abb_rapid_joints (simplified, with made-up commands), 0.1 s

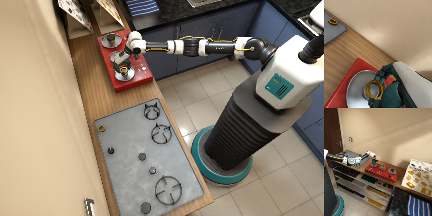R joints 31 59 53 54 -62 -11, 445 -723 1024, 0 0 -100, 93 -36 0, 40, tips 15 18 124, 24 74 125, 7 74 125, -10 42 56, -22 42 51. Torso joints 442. Base. Camera 761 59 1975, -30 -38 -87, -78 63 0
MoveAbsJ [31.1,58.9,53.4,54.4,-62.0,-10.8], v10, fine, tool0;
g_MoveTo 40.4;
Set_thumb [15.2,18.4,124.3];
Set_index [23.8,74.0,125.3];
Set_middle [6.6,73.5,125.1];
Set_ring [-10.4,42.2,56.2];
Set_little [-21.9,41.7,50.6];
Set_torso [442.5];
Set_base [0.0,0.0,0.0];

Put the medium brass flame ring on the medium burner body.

MoveAbsJ [31.1,58.5,52.7,54.3,-61.3,-11.4], v40, fine, tool0;
g_MoveTo 25.6;
Set_thumb [16.3,36.3,120.5];
Set_index [22.7,64.8,124.2];
Set_middle [6.4,65.2,122.9];
Set_ring [-10.6,42.4,56.0];
Set_little [-21.5,41.7,50.5];
